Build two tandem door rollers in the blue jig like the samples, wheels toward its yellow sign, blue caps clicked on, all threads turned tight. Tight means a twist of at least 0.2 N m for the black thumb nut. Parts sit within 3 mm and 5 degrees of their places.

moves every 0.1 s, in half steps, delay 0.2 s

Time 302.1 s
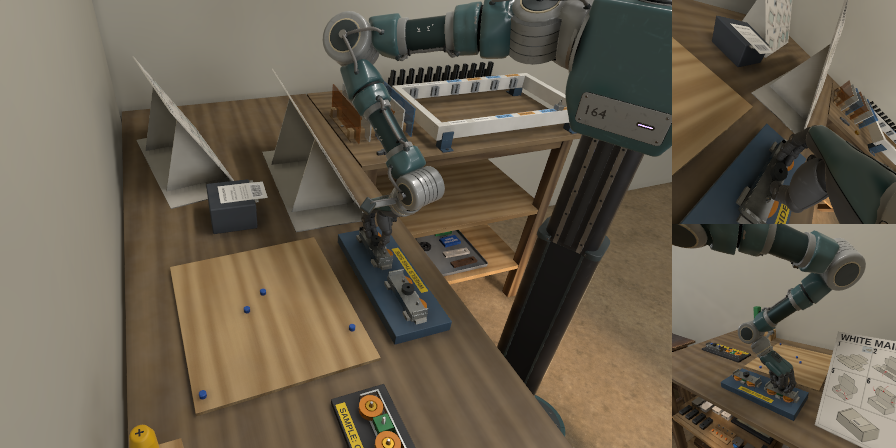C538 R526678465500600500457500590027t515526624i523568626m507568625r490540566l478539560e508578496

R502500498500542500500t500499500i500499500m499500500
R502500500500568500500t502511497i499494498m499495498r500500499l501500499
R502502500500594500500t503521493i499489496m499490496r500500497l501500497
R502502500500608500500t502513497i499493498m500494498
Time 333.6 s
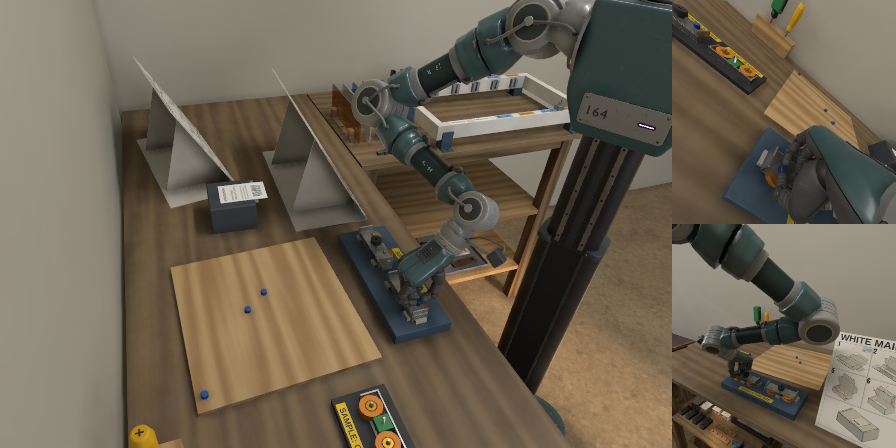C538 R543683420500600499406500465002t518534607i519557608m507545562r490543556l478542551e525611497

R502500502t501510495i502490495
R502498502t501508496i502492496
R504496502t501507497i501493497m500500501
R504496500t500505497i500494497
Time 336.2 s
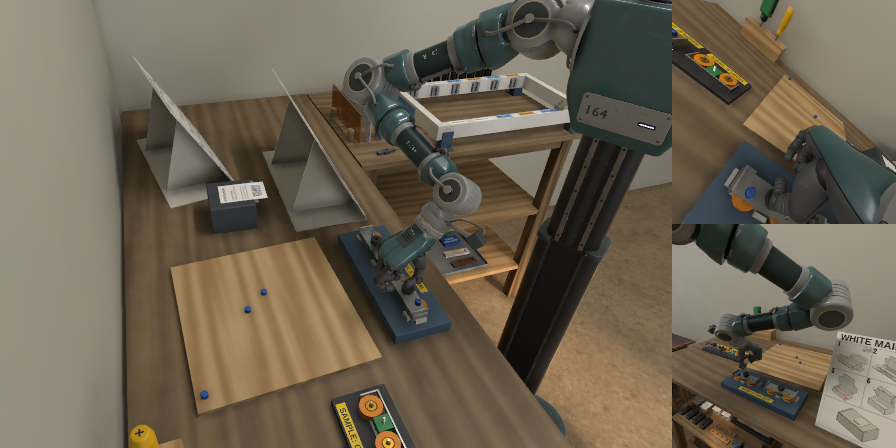C538 R526675422500600500406500465012t518527607i517566608m506544574r490541565l478540559e519598503

R369498522r500499501e486436525
R367498522e488446517
R367500522
R369502522
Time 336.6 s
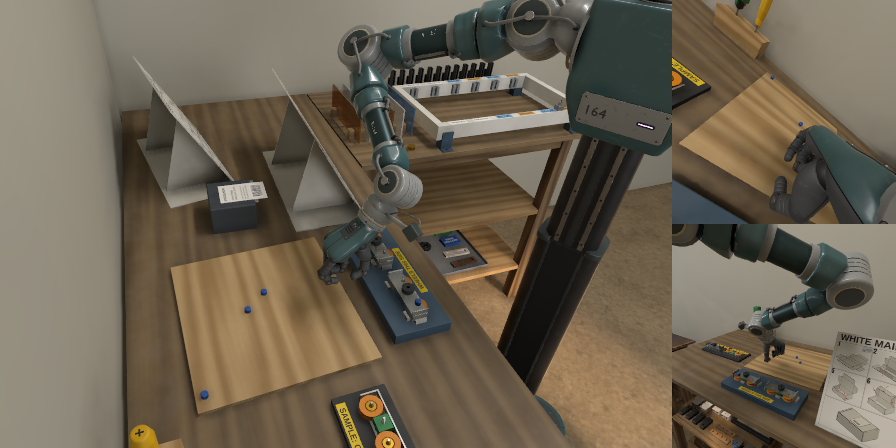C538 R499675427500600500407500464012t518527607i517566608m506544574r490540566l479539560e516585508

R380512521
R390520518
R416532515
R441540511
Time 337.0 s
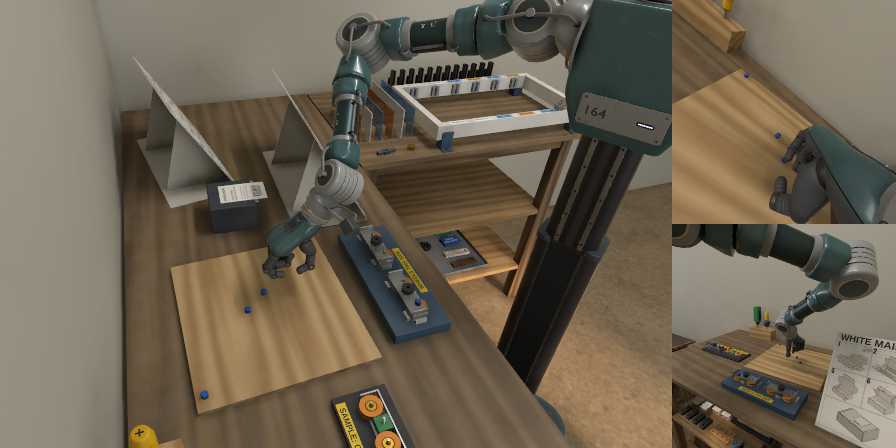C538 R473677431500600500407501464012t518527607i517566608m506544574r490540566l479539560e515583508

R469538505
R490530503
R500516502
R504506500
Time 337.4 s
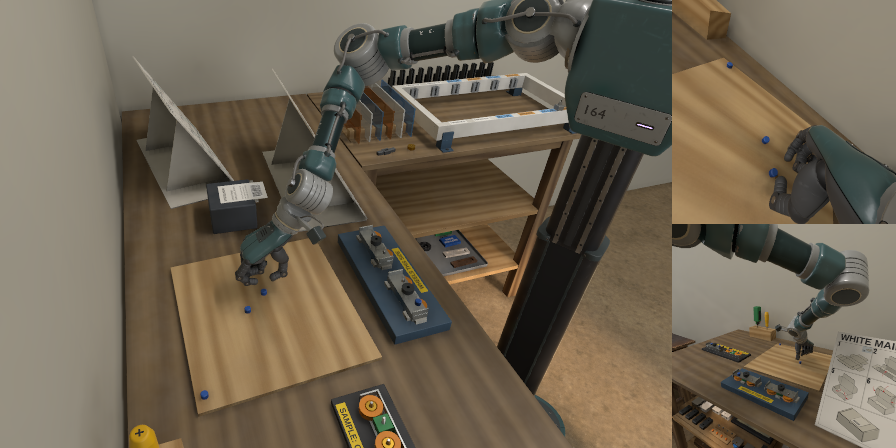C538 R464685433500600500407500464012t518527607i517566608m506544574r490540566l479539560e515587505

hold
hold
R500510500
R500522500
R500528500
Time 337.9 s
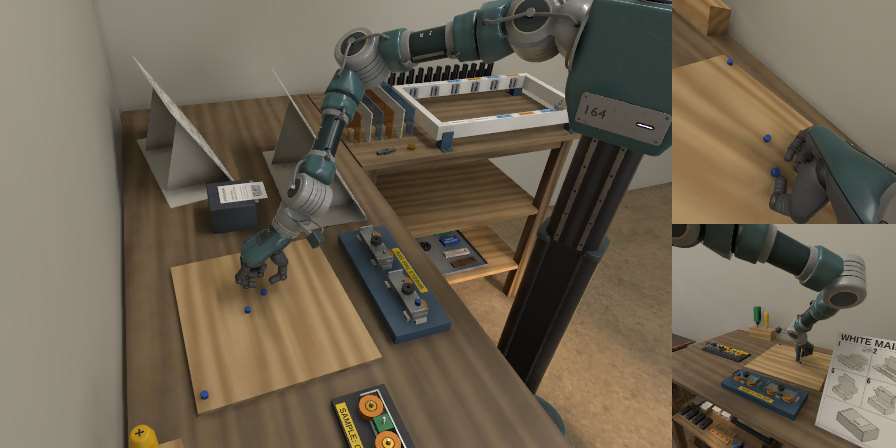C538 R464686433500600500407500464012t518527607i517566608m506544574r490540566l479539560e515589504

R502526500
R504518500
R504510500
R502504498
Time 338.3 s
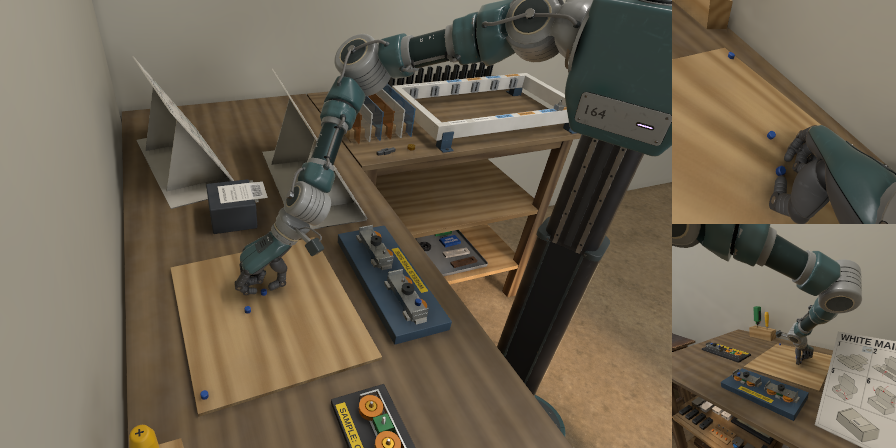C538 R464691433500600500407500464012t518527607i517566608m506544574r490540566l479539560e515592502

hold
R504502500
hold
Rt500503500i500498501
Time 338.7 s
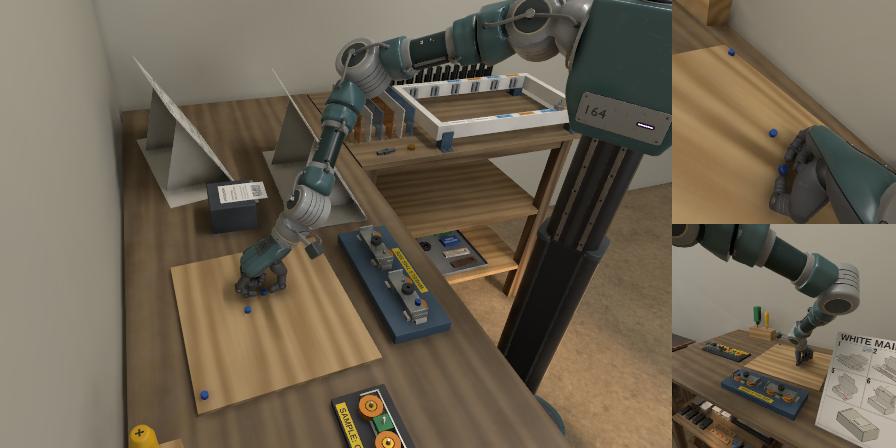C538 R464692433500600500407500465012t518527606i518566607m506544574r490540566l479539560e515593502

Rt500505500i500496501
hold
R506502501i501495501
Rt500502500i501495500
Ri501495500
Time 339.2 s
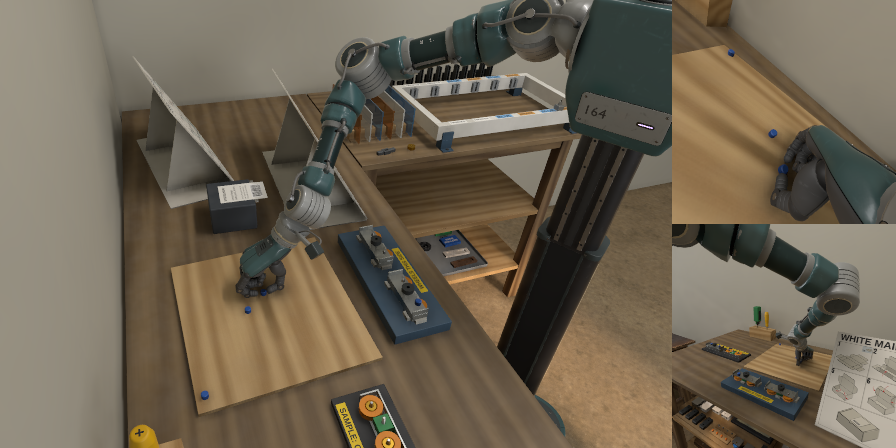C538 R464692433500600500406500465006t518532607i518563608m506544574r490540566l479539560e515593502

Rt500502500i500495500
Rt500503500
Rt500500499i500499500
Rt500502498i500498498m500500497r500500497l500500498
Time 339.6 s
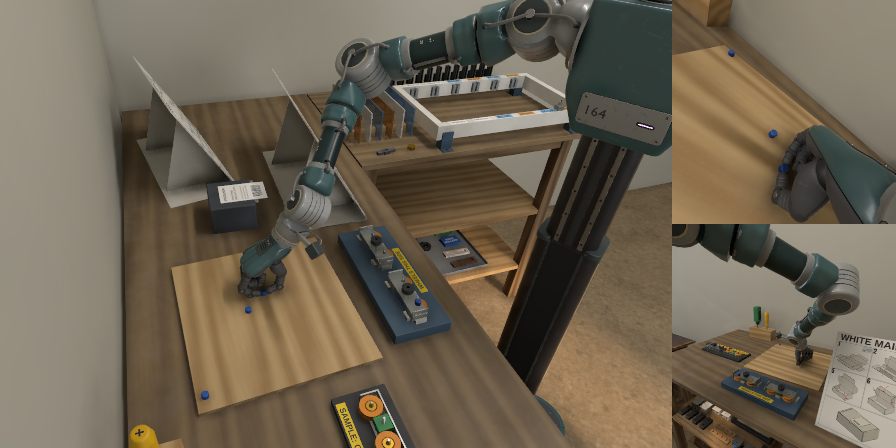C538 R464692433500600500407500465002t517533607i518558608m506544574r490540566l479539560e515593502

R504500502l501500497e494492495
R506490503t501504499i501496499m501500497r500500497e494488499
R508474501t501503499m500500497r500500497l501501497
R518456502m500500497r500500497
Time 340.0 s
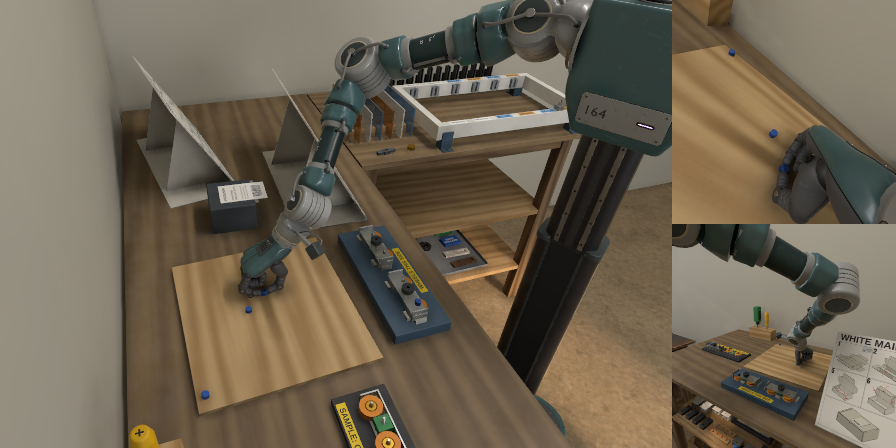C538 R464691433500600500407500464002t517534606i519558607m506544571r490540563l479539557e515591502

R530440503t500504499m500500497l500500498
R560436501i500496498m500500497r500500497l500500498
R590442502
R616458504m500500497r500501498l500501498
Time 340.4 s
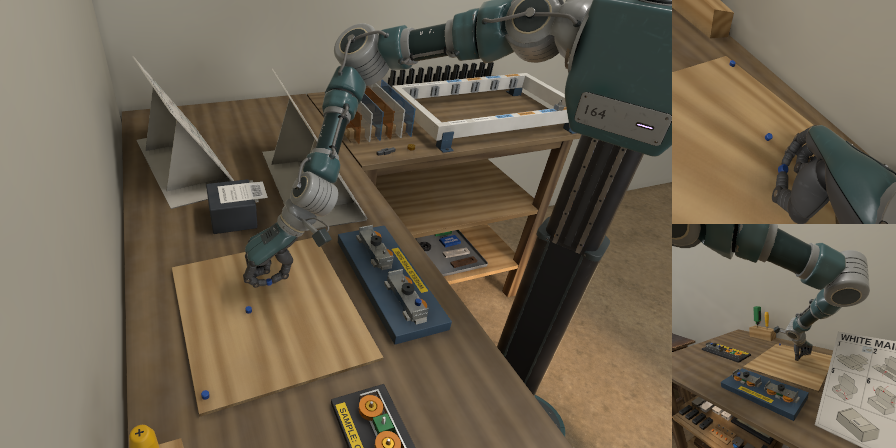C538 R470681433500600500407500465002t517534606i519557608m506544568r490540560l479539554e515585507

R630470506
R636484506
R636492506t501504498m500501499r499501499l500501499
R638500504
